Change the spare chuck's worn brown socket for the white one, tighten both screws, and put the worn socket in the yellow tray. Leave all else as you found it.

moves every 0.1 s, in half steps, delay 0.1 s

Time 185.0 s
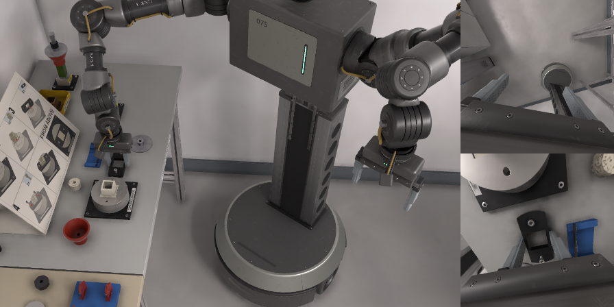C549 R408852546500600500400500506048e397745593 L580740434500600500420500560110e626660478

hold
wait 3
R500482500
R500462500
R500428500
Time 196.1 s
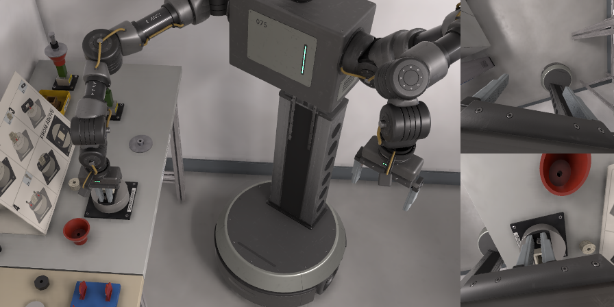C549 R407837500500600500400500506014e412744555 L579740433500600500420500560110e626660478

R491498518
R488498489
R492498465 L502500499
R505500465
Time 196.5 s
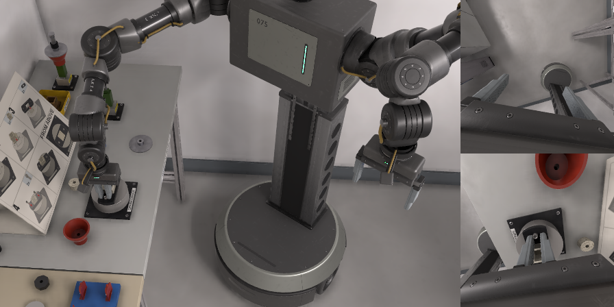C549 R406837502501600500400501505014e410744558 L580740434500600500420500560110e626660478

R514502483 L496502495
R516502516
R509500539
R499500540
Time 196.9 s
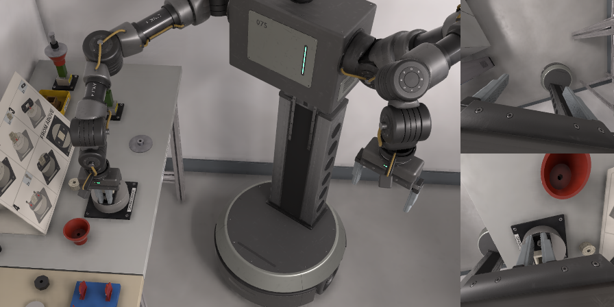C549 R407837499499600500400499506014e413744555 L579740433500600500420500560110e626660478

R491498520502500499500
R488498486
R492500462 L505502496
R505502462 L499502496
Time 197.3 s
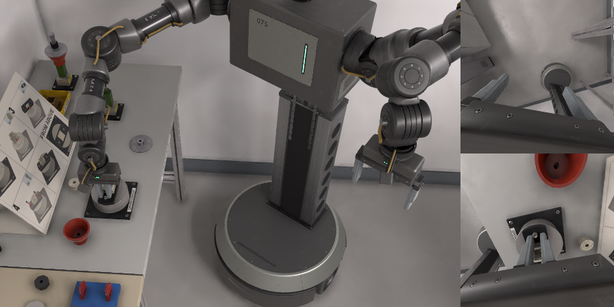C549 R406837502500600500400500505014e411744558 L580740434500600500420500560110e626660478

R514502483e510494487
R517500517
R509498539
R499500540
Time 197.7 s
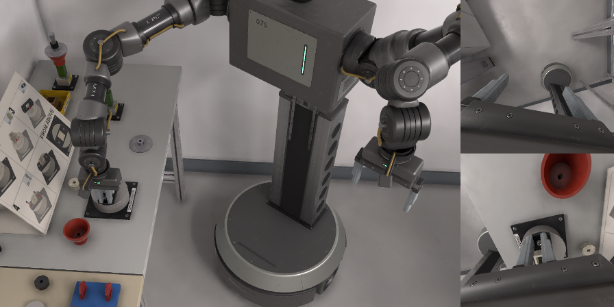C549 R407837500499600500400499506015e413744554 L579740433500600500420500560110e626660478

R490498519
R489498483 L506500501
R494500461
R505500462
